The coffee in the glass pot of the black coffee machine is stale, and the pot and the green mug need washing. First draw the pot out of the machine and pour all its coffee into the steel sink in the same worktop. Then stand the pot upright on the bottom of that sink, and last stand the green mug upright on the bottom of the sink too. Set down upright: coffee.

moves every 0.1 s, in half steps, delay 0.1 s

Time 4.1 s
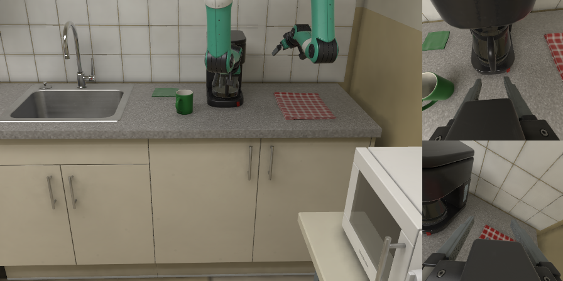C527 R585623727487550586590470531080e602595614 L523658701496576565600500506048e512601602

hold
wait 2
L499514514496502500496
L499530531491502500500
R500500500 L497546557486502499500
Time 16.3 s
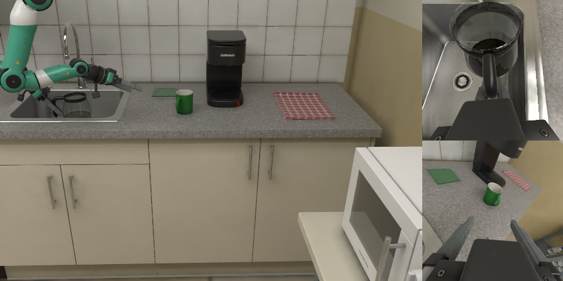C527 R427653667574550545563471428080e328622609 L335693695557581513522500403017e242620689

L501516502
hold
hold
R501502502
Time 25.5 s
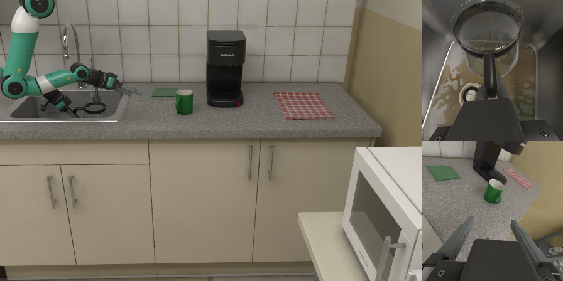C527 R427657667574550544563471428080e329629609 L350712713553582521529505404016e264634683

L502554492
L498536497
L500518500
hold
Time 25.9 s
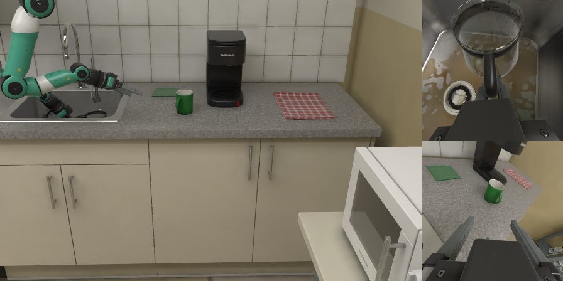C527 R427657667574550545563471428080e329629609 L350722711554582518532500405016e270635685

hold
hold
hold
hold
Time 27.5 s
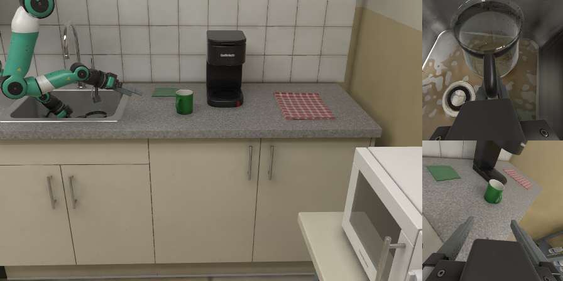C527 R427657667574550545563471428080e329629609 L351722711555581518531500405016e270635685

L500498500500500500500
hold
L500500500501500502522
L500502500499500503500
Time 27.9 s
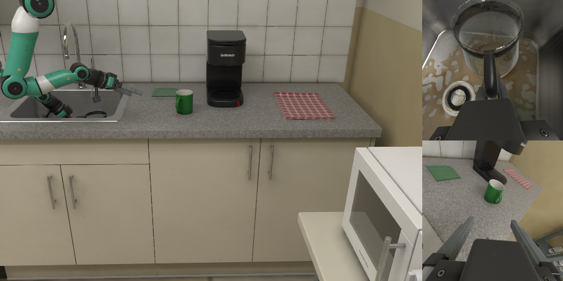C527 R427657667574550545563471428080e329629609 L351722711555581518531500405016e270635685

L498504501
hold
hold
hold
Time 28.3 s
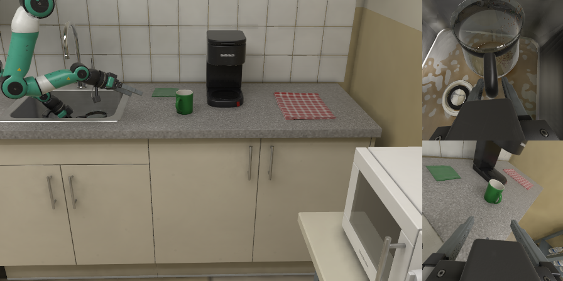C527 R427657667574550545563471428080e329629609 L350722711554582518531500405038e270635685

hold
hold
L497496499
L491488496499502503500
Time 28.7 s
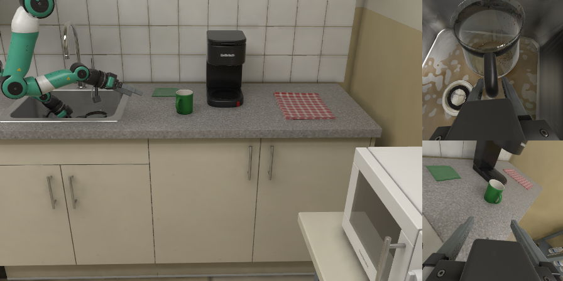C527 R427657667574550545563471428080e329629609 L350722711554582518531500405038e270635685

L483478494
L475466491
L472460491
L475462491
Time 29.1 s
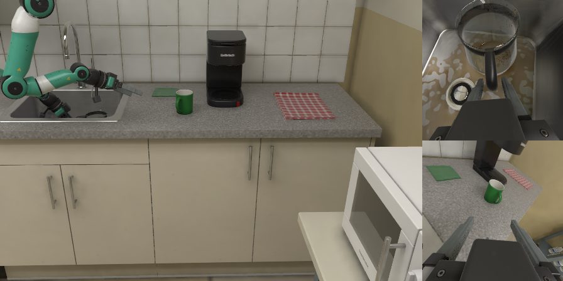C527 R427657668574550545563471428080e329629609 L347718710553583517531500405038e267634684

L483470494
hold
hold
hold
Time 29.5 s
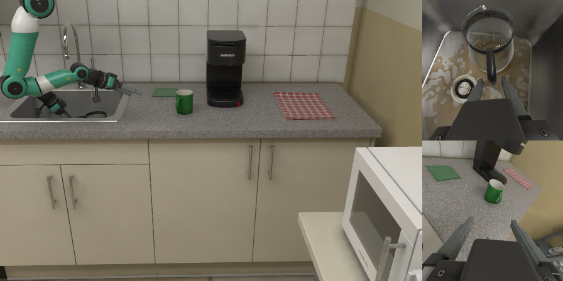C527 R427657667574550545563471428080e329629609 L345713709553583517531500405038e261633682

hold
R500498500 L500498500
R500490500e500490500 L500490500e500490500
R500478500e500478500 L500478500e500478500
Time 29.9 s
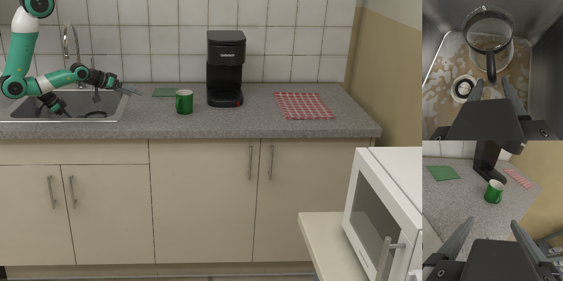C527 R427656667574550545563471428080e329629609 L345713709553583517531500405038e261633682

R500466500e500464500 L500466500e500464500
R500454500e500454500 L500454500e498454501
R500442500e500450500 L500440500e497448499
R500436500e501448502 L500436500e495446498
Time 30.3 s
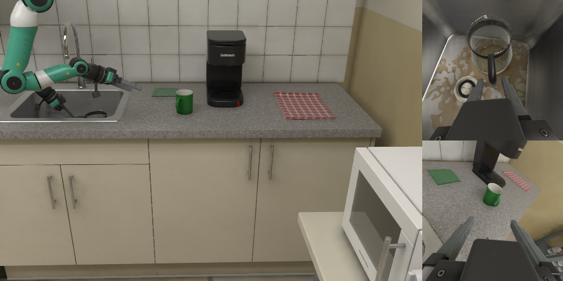C527 R427650667574550545563471428080e329624609 L345707709553583517531500405038e260628682

R500440500e501448502 L500440500e497446499
R500444500e500448500 L500444500e498446501
R500446500e500448500 L500446500e500446500
R500448500e500448500 L500450500e500448500
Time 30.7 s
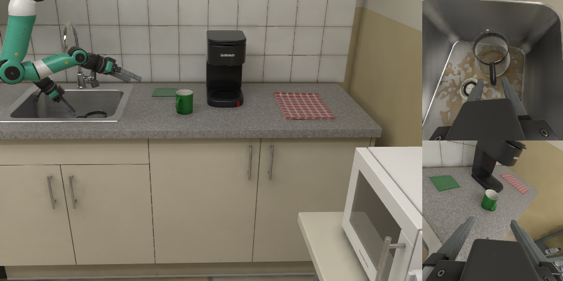C527 R427640667574550545563471428080e329615609 L345696709553583517531500405038e260619681

R500448500e500448500 L500448500e500448500
R500450500e500448500 L500450500e501448502
R500448500e500448500 L500448500e500448500
R500448500e500448500 L500448500e500448500
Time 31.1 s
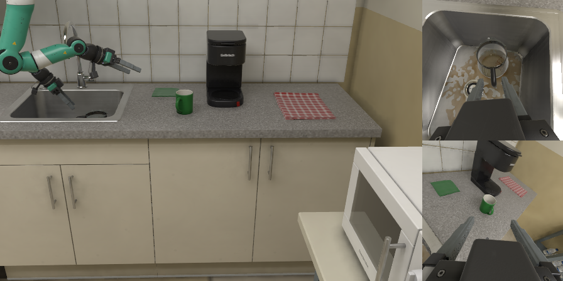C527 R427631667574550545563471428080e329606609 L344688709553583517531500405038e260610681

R500446500e500448500 L500446500e500448500
R500448500e500448500 L500448500e500448500
R500450500e500448500 L500450500e501448502
R500450500e500448500 L500450500e501448502
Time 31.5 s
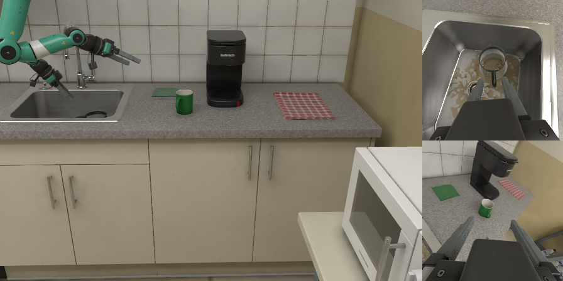C527 R427622667574550545563471428080e329597609 L344679709553583517531500405038e260601681

R500448500e500448500 L500448500e501448502
R500448500e500448500 L500448500e500448500
R500450500e500448500 L500450500e501448502
R500458500e500448500 L500458500e505448502
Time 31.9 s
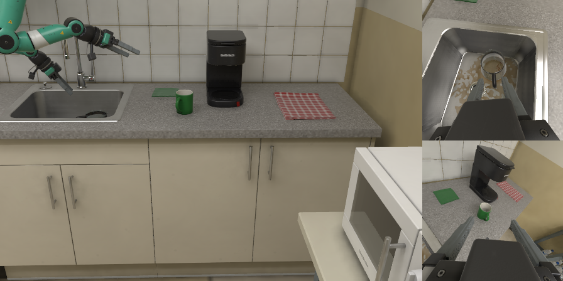C527 R427613667574550545563471428080e329588609 L344670709553583517531500405038e260592681

R500468500e500456500 L500468500e506458503
Re500472500 Le505474502
L500494500
hold
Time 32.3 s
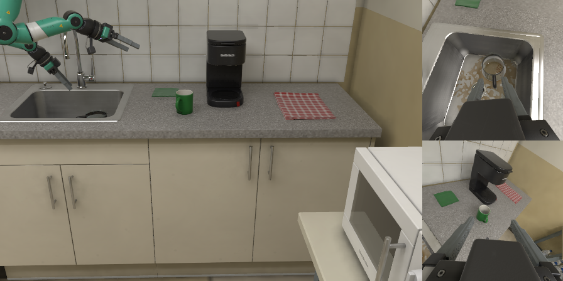C527 R427608667574550545563471428080e329581609 L344665709553583517531500405038e261585682

hold
hold
B501499500
B502494500
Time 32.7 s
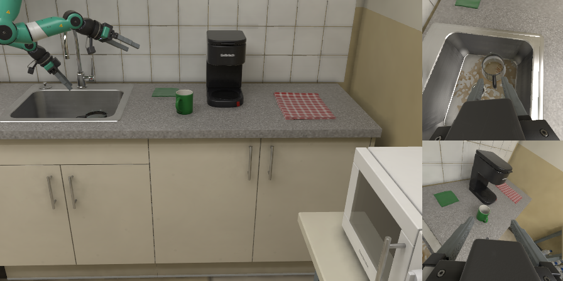C527 R427608667574550545563471428080e329580609 L345665709553583517531500405038e261585682

B505486500
B508477501
B512469501
B514463501
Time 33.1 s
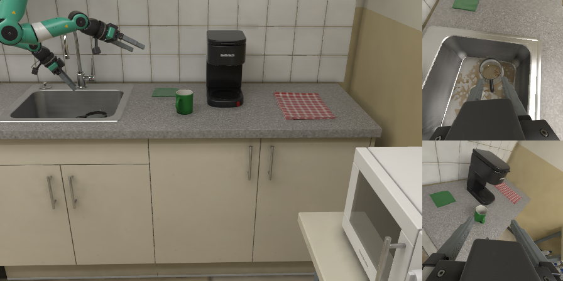C527 R434608665574550545563471428080e334580607 L351665707553583517531500405038e266585680

B516456500
B518450501
B521445501
B522441501
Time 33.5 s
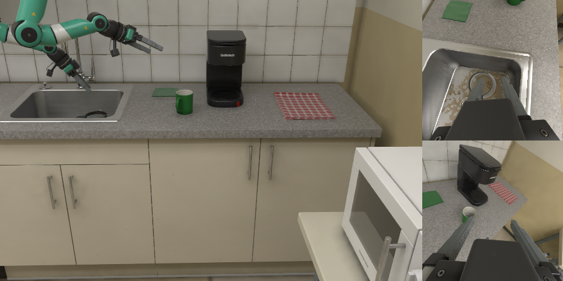C527 R454608659574550545563470428080e352580601 L371665700553583517531500405038e284585673

B523438501
B524435502
B525434502
B526433501
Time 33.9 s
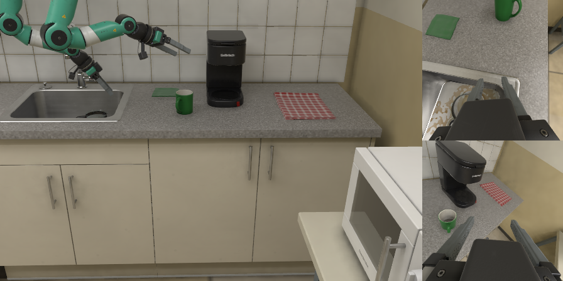C527 R481608650574550545563471429080e379580592 L398665691553583518531500405038e311585664

B525433501
B524434501
B524437501
B523440501
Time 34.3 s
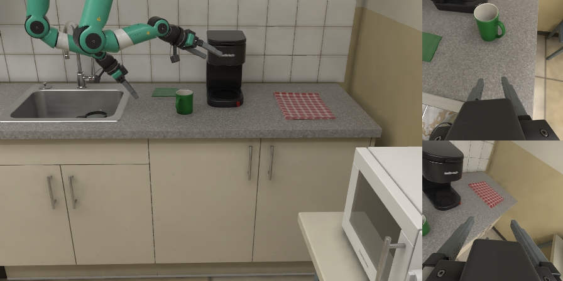C527 R510608641574550545564470429080e409580582 L427665682553583518532500405038e340585655

B521444501
B519449501
B517455501
B514461501
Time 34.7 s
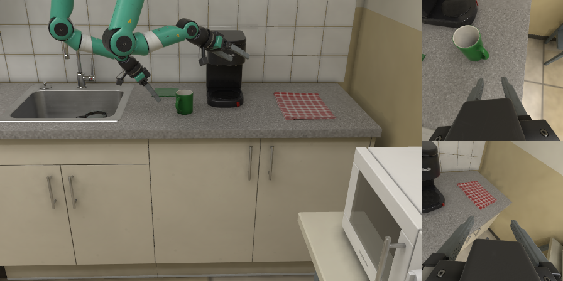C527 R534608634574550546564471429080e434580575 L451665675553583518532500405038e365585647

B512467501
B509475501
B507483500
B503491500
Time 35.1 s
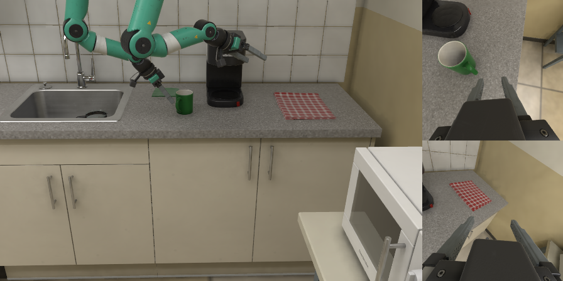C527 R547608630574550546564471429080e449580570 L464665670553583518532500405038e379585642

hold
hold
hold
hold
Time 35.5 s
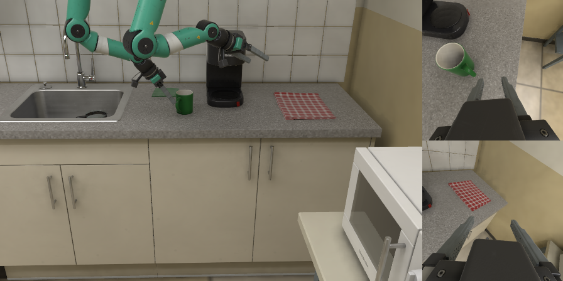C527 R548608629573550546564471429080e451580569 L465665670553583518532500405038e382585641

hold
L506480510500496500497
L515460523500490500500
L531448551499476503500
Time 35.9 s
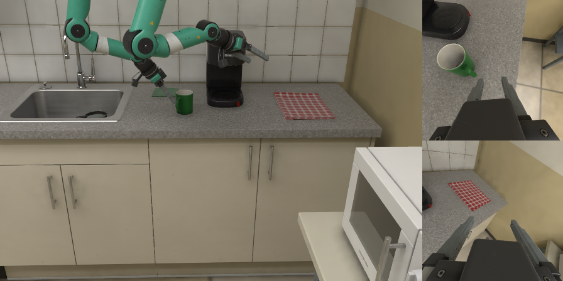C527 R548608629574550546564471429080e451580569 L466663671553583519533500406036e382585641

L548454576497464504500
L560474595497456504500
L562494598497456504500
L552508583499462503500
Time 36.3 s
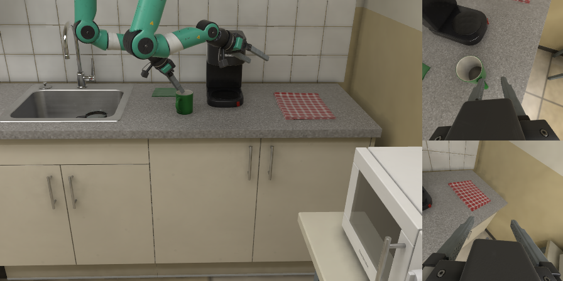C527 R548608629574550546564471429080e451580569 L474657683547584527551499414035e389586643

L539510565499470503500
L522508538501482502500
hold
hold
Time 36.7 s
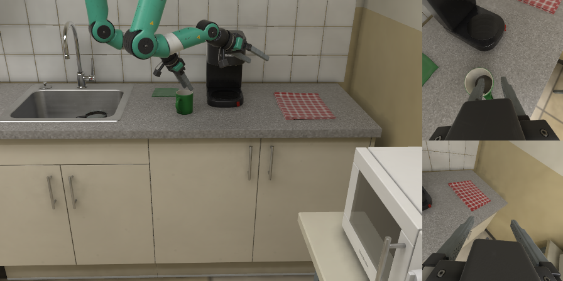C527 R548608629574550546564471429080e451580569 L480658693541585534565500424035e402587648

hold
hold
L504512503
L507526505
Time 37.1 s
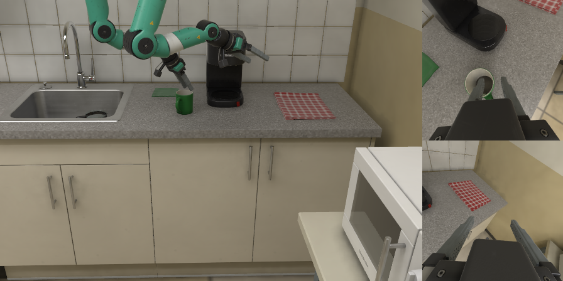C527 R548608629574550546564471429080e451580569 L480659694540585535565500424035e403587649

L509546508500498500500
L512560509
L508562507
L505554504
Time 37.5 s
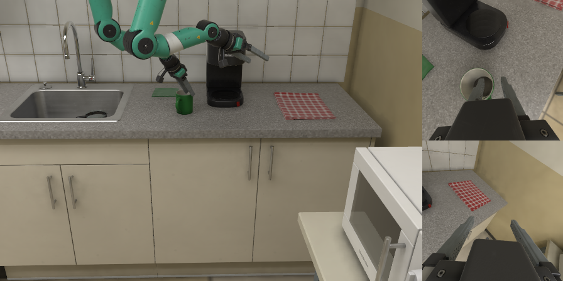C527 R548608629574550546564471429080e451580569 L482665695540585535566500424035e407586651

L500538500
L500524500
L500512500
hold
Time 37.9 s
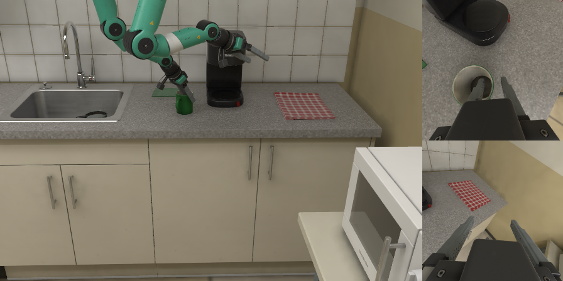C527 R548608629574550546564471429080e451580569 L482673695540585535566500425035e412585653

L500502500
L500502500498500501464
hold
L500500500
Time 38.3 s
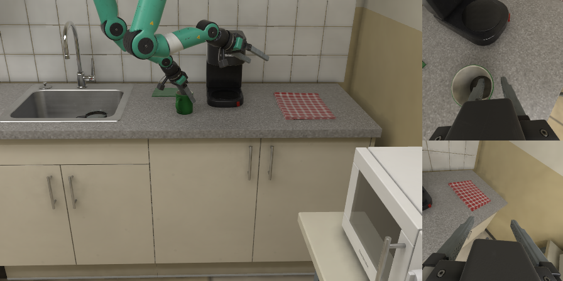C527 R548608629574550546564471429080e451580569 L482673695540585535566500425035e413585653

hold
hold
hold
hold
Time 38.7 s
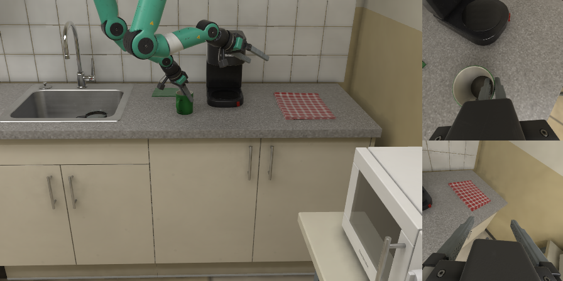C527 R548608629574550546564471429080e451580569 L482673695540585534566500425008e413585653

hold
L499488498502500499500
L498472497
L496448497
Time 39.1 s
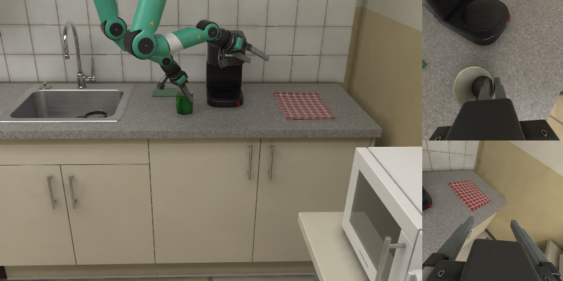C527 R548608629574550546564471429080e451580569 L482673695540585535566500425008e412585653

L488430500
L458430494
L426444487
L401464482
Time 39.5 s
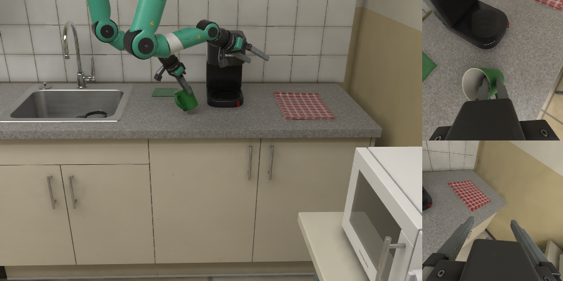C527 R548608629573550546564471429080e451580569 L480663695540585535566500424015e405587650

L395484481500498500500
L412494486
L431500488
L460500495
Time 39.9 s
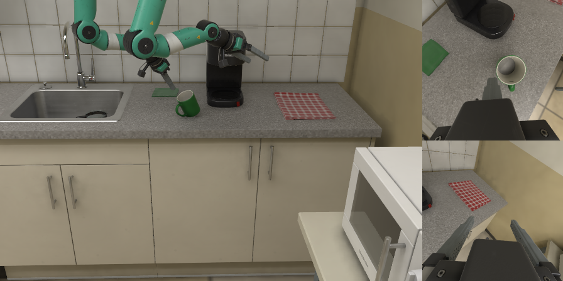C527 R548608629573550546564471429080e451580569 L462659692540585535566500425000e389586641

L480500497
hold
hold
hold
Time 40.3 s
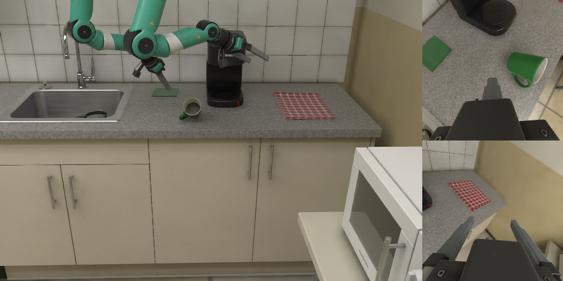C527 R548608629573550546564471429080e451580569 L458658691540585535566500425000e386585639

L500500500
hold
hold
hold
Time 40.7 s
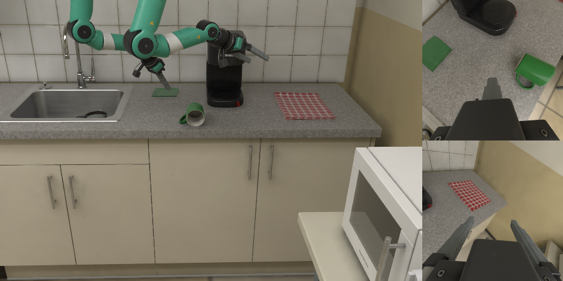C527 R548608629574550546564471429080e451580569 L458658691540585535566500425000e386585639

hold
B499497500
B495490500
B489479499
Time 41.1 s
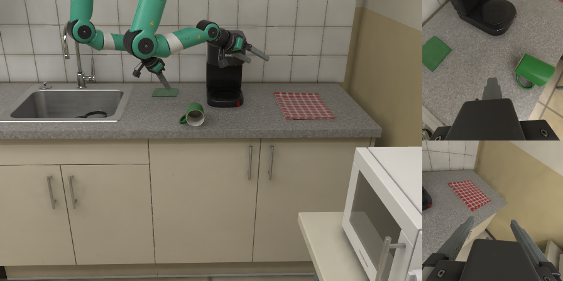C527 R549608629574550546564471429080e451580569 L459658691540585535566500425000e386585638

B483468499
B479459499
B475452498
B472446498
